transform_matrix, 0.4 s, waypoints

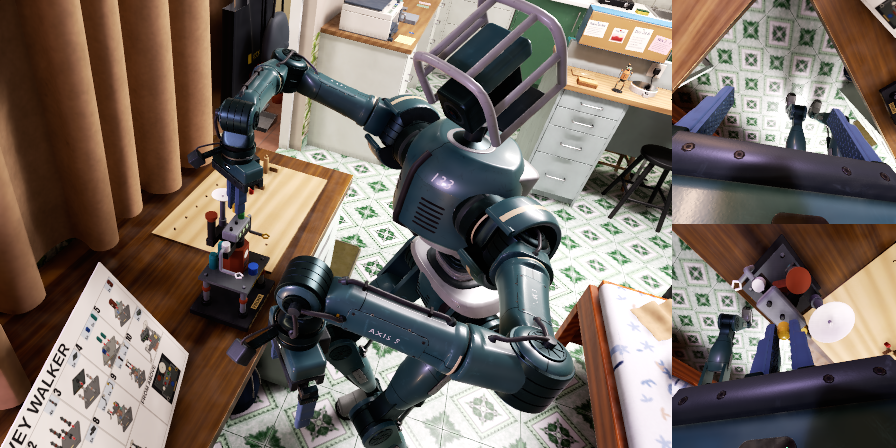R 477 -130 294, 0 -1 -100, 39 -92 1, 14. L 496 310 291, 0 0 -100, 0 -100 0, 110. Base. Camera 672 685 930, -37 -69 -62, -92 37 15
right matrix: 0.921 0.389 0.000 0.477 0.389 -0.921 -0.008 -0.130 -0.003 0.007 -1.000 0.294; gripper: 0.014
left matrix: 1.000 0.001 0.000 0.496 0.001 -1.000 0.000 0.310 0.000 0.000 -1.000 0.291; gripper: 0.110
base: 0.000 0.000 0.000

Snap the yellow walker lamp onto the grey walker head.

right matrix: 0.922 0.388 0.004 0.478 0.388 -0.922 -0.004 -0.128 0.002 0.005 -1.000 0.274; gripper: 0.000
left matrix: 1.000 0.001 0.000 0.496 0.001 -1.000 -0.001 0.310 0.000 0.001 -1.000 0.293
